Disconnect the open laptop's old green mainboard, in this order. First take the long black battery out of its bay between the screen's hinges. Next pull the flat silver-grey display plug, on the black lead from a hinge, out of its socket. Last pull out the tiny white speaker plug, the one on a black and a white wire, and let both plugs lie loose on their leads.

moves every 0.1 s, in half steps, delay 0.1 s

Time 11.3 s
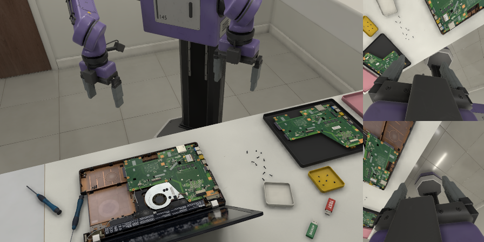C541 R442644440500600500411500546094e420579520 L538626433500600500411500547094e528540510

hold
R500504500 L500504500
R500518500e500518500 L500518500e500518500
R500536500e500536500 L500536500e500536500
R500554500e500552500 L500552500e500550500
R500562500e498556498 L500562500e499554496
R500560500e498554500 L500560500e500552498
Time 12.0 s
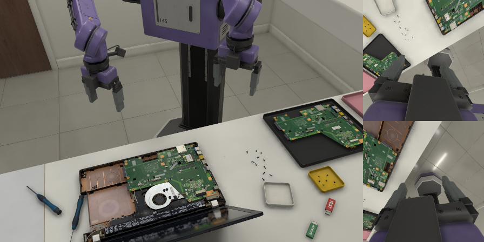C541 R442651440500600500411500546094e420587520 L538633433500600500411500547094e528547509

R500554500e500552500 L500556500e500552498
R500550500e500550500 L500550500e500552500
R500548500e500550500 L500550502e500552502
R500546500e500550500 L500546500e501550504
R500534500e500542502 L500534500e501546506
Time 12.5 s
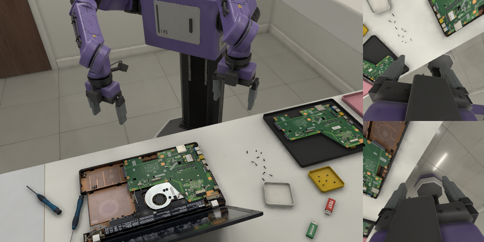C541 R442663440500600500411500546094e420599520 L538645433500600500411500547094e528558509

hold
hold
hold
hold
hold
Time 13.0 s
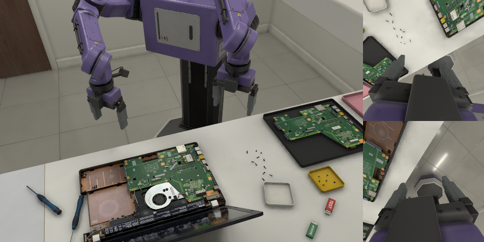C541 R442666440500600500411500546094e420602520 L538648433500600500411500547094e528562510

R497502494496498501460 L489504498500504500460
R494500487492494503460 L477508498500508500460e509498494
R487498472483486505460 L454514491500516500460e512498488
R481498459475480506460 L431520487500522500460e517500479
R475496447467476507460 L406528481500532500464e507506470
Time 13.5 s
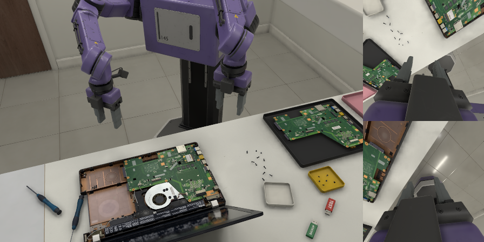C541 R441666437498600493409501542039e419602521 L533650432500600500414500552037e530562508

R472496442465476510475 L387534478500538500500e496514462
R474494439463474510500 L376538476500542500500e492520453
R474494439463474510500 L373538476500544502500e483528448
R474494439463472510500 L370538475500544502500e475534447
R476494441463472510500 L370538475498544502500e476540441
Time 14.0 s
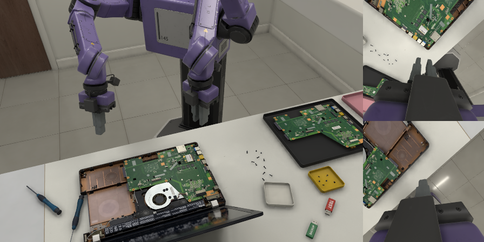C541 R435665424496594467403503523000e414604522 L508657426501600501433500575016e527567498

R477492445465474510500 L370540475498544502500e472548440
R477492449467476507500 L372540474498544502500
R483494460473482506500 L381536477500544502500
R487496472481488505500 L396534481500540500500
L425538486498528500500
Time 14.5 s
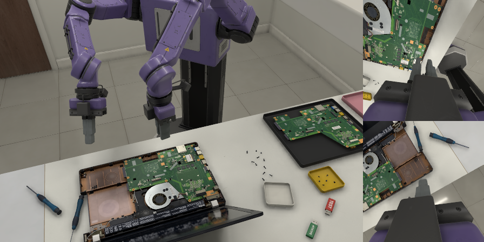C541 R431664413498583445400501504000e410607524 L481666421500600501462499592016e519579486

L454542491
L479536495e495522481
R502500500 L491524497e505512483
L500514498500500502500
L500508500
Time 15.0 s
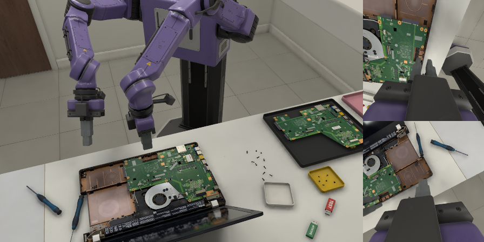C541 R430663411498582442400500503000e410607524 L472673419500600500470500595016e518585481

hold
hold
hold
hold
L502506500
L502514500
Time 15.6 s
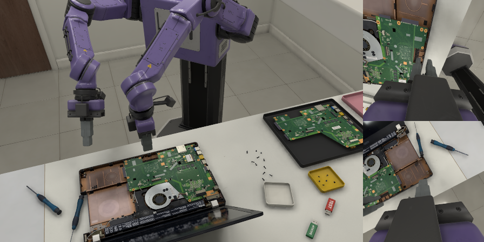C541 R430663411498582442400500503000e410607524 L472674419500600500470500595016e518585481

L502528502
L502536502
L500536502
L500528500
L500522500
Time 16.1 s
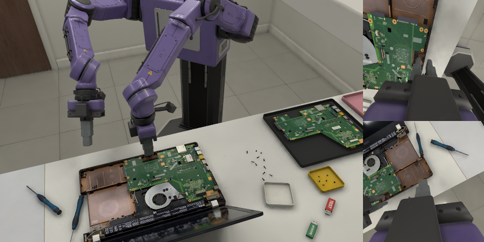C541 R430663411498582442400500503000e410607524 L473680419500600500470500595016e517587480

L500520500
hold
L500506500
hold
L500500500
hold
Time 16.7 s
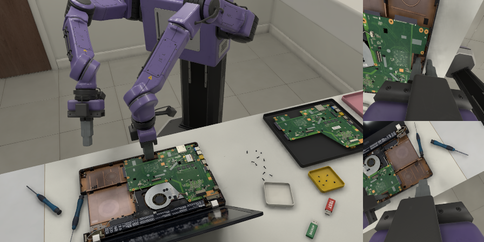C541 R430663411498582442400500503000e410607524 L473683419500600500470500595016e516588479

hold
L497500509
L497500517
L494500525
L493498530
L490500536e502486510
L488498538e503486508
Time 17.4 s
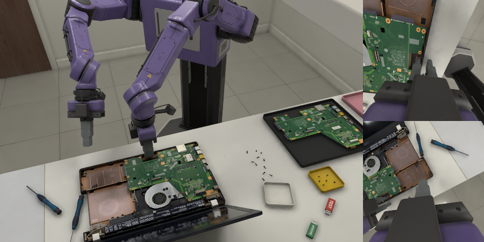C541 R431663411498582442400500503000e410607524 L472683422500600499470500595017e516586482

L488498538e504486510
L488498538e498488512
L488498536e500488512
L489498534e501490508
Le503494504
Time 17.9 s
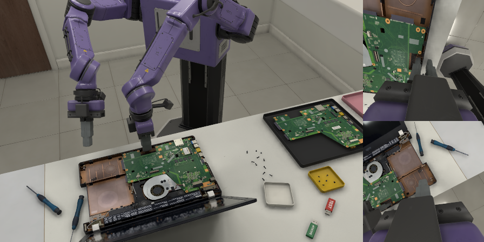C541 R430663411498582442400500503000e410607524 L470683429500600499470501595017e516583484

hold
hold
L500494500
L501488494
L503470491
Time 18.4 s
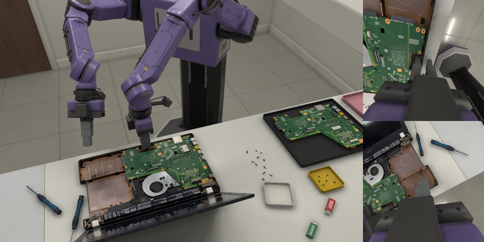C541 R430663411498582442400500503000e410607524 L469683431500600500470500595016e516583484

L502452489500500500510
R500500500 L505438481498500502500
R502500500 L506436465497500505500
R508502497 L513448429491500510500
R516504489 L518464398488502516500
